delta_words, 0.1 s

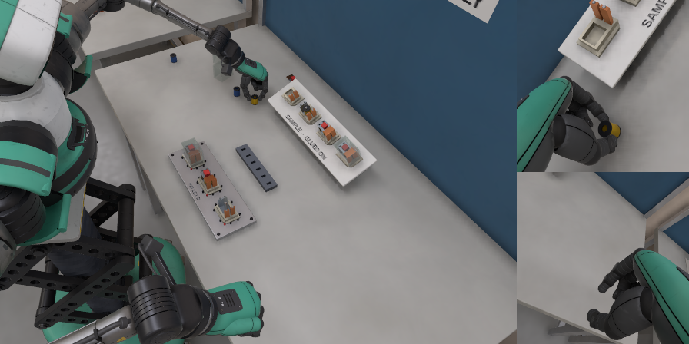R -25 664 231, 0 100 0, 90 0 43, 14, tips 15 26 124, 15 67 126, 7 44 74, -10 40 66, -21 39 59. L 8 820 980, 0 100 0, -100 0 -9, 9, tips 15 -30 124, 15 -63 125, 7 -44 73, -10 -40 65, -21 -39 59. Base. Camera 846, 2 77 63, 100 -2 0

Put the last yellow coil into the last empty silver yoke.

R right 0 close 1t500500500i500500500m499500499r500501499l500500500 L left 1 up 11 tipaway 0 close 9t501492498i501506498m500500497r500500497l501500497 B500500500
